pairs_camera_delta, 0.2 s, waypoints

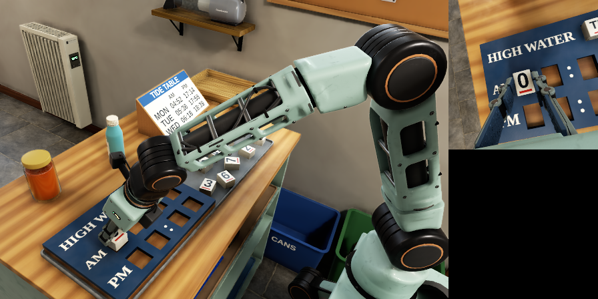R -234 172 684, -49 54 68, 51 -46 73, 34. Base. Camera 638, 9 -81 -58

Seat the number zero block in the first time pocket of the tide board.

position x=+0 y=+2 z=+3 rotation rx=+0.0 ry=+0.1 rz=+0.0 grip=-5 | base forward=+0 left=+0 turn_left=+0.0
